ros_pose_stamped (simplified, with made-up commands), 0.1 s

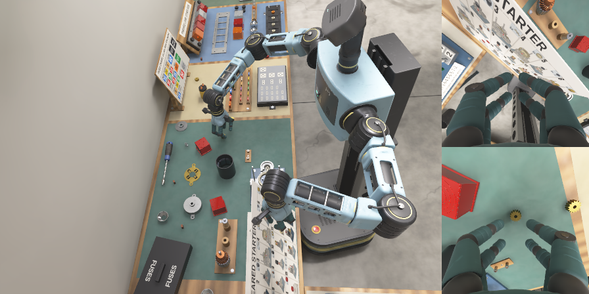R 497 -227 835, -6 6 -100, -69 -73 0, 33, tips 19 -25 131, 19 25 131, -19 25 131, -19 -25 131. L 402 374 1079, 0 -1 -100, 47 -88 1, 9, tips 19 12 131, 19 -13 131, -19 -13 131, -19 13 131. Base. Camera 503 829 2124, 2 -60 -80, -97 18 -16
right_pose: {position: {x: 0.4969, y: -0.2266, z: 0.8349}, orientation: {x: -0.928, y: 0.369, z: 0.038, w: 0.015}}
right_gripper: {position: 0.0329}
right_thumb: {thumb_x: 0.0189, thumb_y: -0.0246, thumb_z: 0.1311}
right_index: {index_x: 0.0186, index_y: 0.0246, index_z: 0.1307}
right_middle: {middle_x: -0.0186, middle_y: 0.0247, middle_z: 0.1309}
right_ring: {ring_x: -0.0186, ring_y: -0.0246, ring_z: 0.1310}
left_pose: {position: {x: 0.4020, y: 0.3741, z: 1.0791}, orientation: {x: 0.970, y: 0.242, z: -0.003, w: 0.004}}
left_gripper: {position: 0.0092}
left_thumb: {thumb_x: 0.0185, thumb_y: 0.0125, thumb_z: 0.1313}
left_index: {index_x: 0.0186, index_y: -0.0129, index_z: 0.1311}
left_middle: {middle_x: -0.0186, middle_y: -0.0128, middle_z: 0.1309}
left_ring: {ring_x: -0.0186, ring_y: 0.0130, ring_z: 0.1310}
base: {forward: 0.0000, left: 0.0000, turn_left: 0.000}

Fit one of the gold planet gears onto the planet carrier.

right_pose: {position: {x: 0.4935, y: -0.2244, z: 0.8116}, orientation: {x: -0.927, y: 0.373, z: 0.042, w: 0.015}}
right_gripper: {position: 0.0335}
right_thumb: {thumb_x: 0.0189, thumb_y: -0.0251, thumb_z: 0.1309}
right_index: {index_x: 0.0186, index_y: 0.0249, index_z: 0.1308}
right_middle: {middle_x: -0.0186, middle_y: 0.0250, middle_z: 0.1310}
right_ring: {ring_x: -0.0186, ring_y: -0.0250, ring_z: 0.1311}
left_pose: {position: {x: 0.4021, y: 0.3742, z: 1.0790}, orientation: {x: 0.970, y: 0.242, z: -0.003, w: 0.004}}
left_gripper: {position: 0.0096}
left_thumb: {thumb_x: 0.0185, thumb_y: 0.0126, thumb_z: 0.1314}
left_index: {index_x: 0.0186, index_y: -0.0128, index_z: 0.1311}
left_middle: {middle_x: -0.0186, middle_y: -0.0126, middle_z: 0.1307}
left_ring: {ring_x: -0.0186, ring_y: 0.0131, ring_z: 0.1310}
base: {forward: 0.0000, left: -0.0001, turn_left: 0.000}
